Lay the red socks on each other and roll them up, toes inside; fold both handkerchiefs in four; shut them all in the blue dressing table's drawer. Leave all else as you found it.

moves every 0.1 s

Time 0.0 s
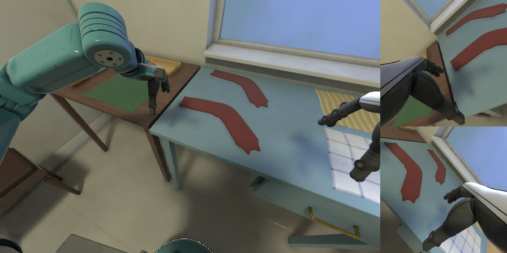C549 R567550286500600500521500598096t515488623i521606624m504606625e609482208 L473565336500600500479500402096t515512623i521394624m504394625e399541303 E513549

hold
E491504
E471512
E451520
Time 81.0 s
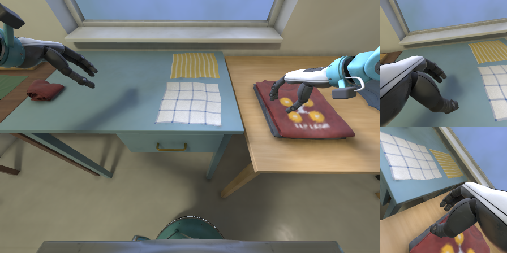C554 R570574330500600500457500590046t515517624i521577625m504578625e627548257 L424555333552584516539493408058t515489624i521417625m504417625e368509242 E500554

L486507484493486476500e485533473
L490513485491487478500e488535479
L492519487490490482500e492539487
L494523493491494487500e494545495
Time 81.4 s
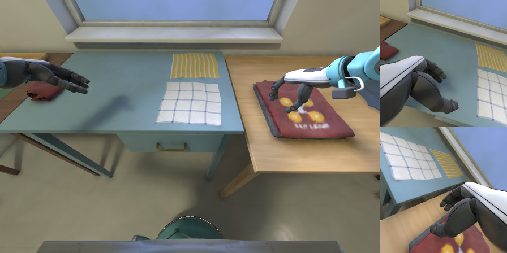C554 R570575330500600500457500590046t515517624i521577625m504578625e627548257 L420559327573565520549469419058t515489624i521417625m504417625e363525233 E500554

Re500500500 L496527500493498492500e498550504
L499530507496501497500e503552513
L506532515499505502500e509553524
L514534521500509507500e515552533
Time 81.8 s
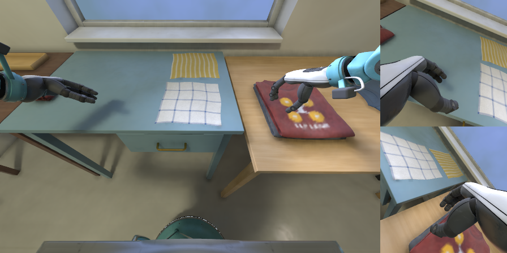C554 R570575330500600500457500590046t515517624i521577625m504578625e627548257 L420571330578561515546461421058t515489624i521417625m504417625e364546237 E500554

L524531524501512510500e521545541
L533526524501514512500e525537545
L539521524502516514500e529528548
L544514524502517516500e533518551
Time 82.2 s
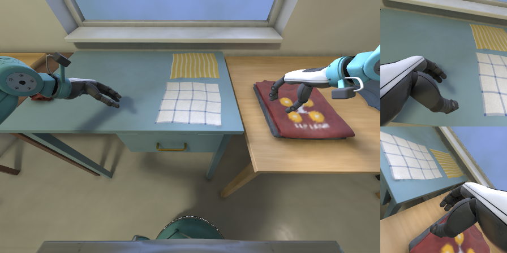C554 R570575330501600500457501590046t515517624i521577625m504578625e627548257 L432583339568573500535468412058t515489624i521417625m504417625e374563256 E500554

L547508522503517517500e535510550
L547502519504517518500e536502547
L545498517505517518500e536496543
L542494515506516519500
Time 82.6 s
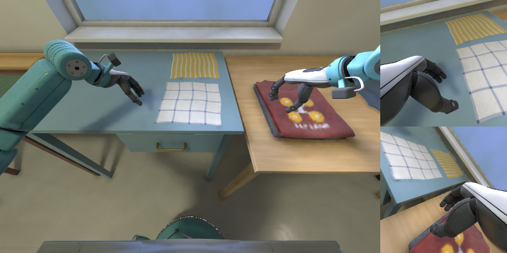C554 R570575330501600500457500590046t515517624i521577625m504578625e627548257 L451585348546588490518479404058t515489624i521417625m504417625e389564276 E500554

L539491512507514519500
L535488510507512518500
L530487508506510516500
L525487506506509515500
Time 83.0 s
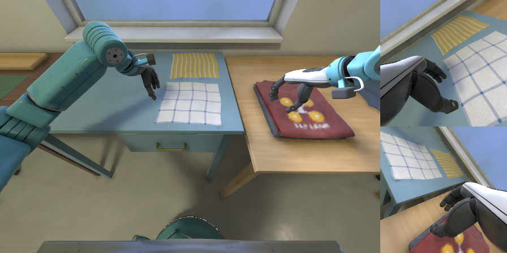C554 R570575330501600500457500590046t515517624i521577625m504578625e627548257 L464581352519598492504491401058t515489624i521417625m504417625e402559289 E500554

L521488505506507513500
L517489504505506511500
L512492502503504508500
L508495501502503505500
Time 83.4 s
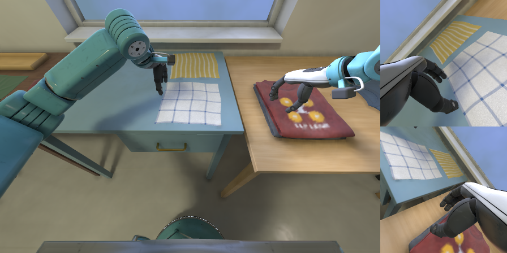C554 R570575330500600500457500590046t515517624i521577625m504578625e627548257 L471577354502600497496497400058t515489624i521417625m504417625e410554295 E500554

L504497501
L501499501501500501500
hold
L500500500500500500500
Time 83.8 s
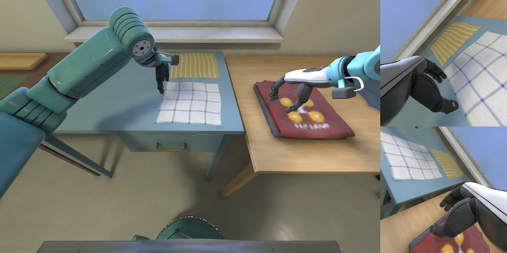C554 R570575330500600500457500590046t515517624i521577625m504578625e627548257 L472576355500600498495498400058t515489624i521417625m504417625e412553295 E500554

hold
R499500500t500498500i500502500m500501500
R491503505500503500500t500494500i500506500m500506500 L500505501
R479506512500506500500t500494500 L499511503
R471509517500509500500 L499516505
